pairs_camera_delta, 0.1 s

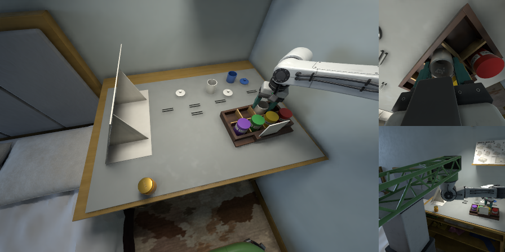R 350 -93 611, 0 53 85, 93 31 -19, 55. Base. Head -12 58. Camera 545, 0 -53 -85

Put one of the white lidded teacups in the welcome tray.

position x=+0 y=+1 z=+1 rotation rx=+0.1 ry=+0.0 rz=+0.1 grip=+15 | base forward=+0 left=+0 turn_left=+0.0
